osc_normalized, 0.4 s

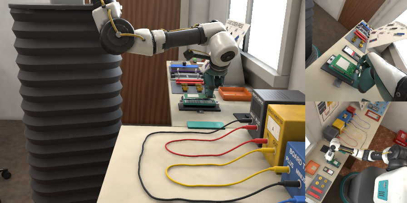R 427 -212 824, 1 6 -100, 27 96 6, 7, tips 18 31 106, 18 62 108, 7 44 63, -10 42 56, -22 42 51. Base. Camera -32 -1178 1144, 25 92 -31, 97 -25 2

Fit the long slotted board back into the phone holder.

[0.009, 0.014, -0.020, 0.000, 0.000, 0.000, 1.00, 0.000, 0.000, 0.000, 0.000, 0.000, 0.000, 0.000, 0.000, 0.000, 0.000, 0.000, 0.000, 0.000, 0.000, 0.000, 0.000, 0.000, 0.000]
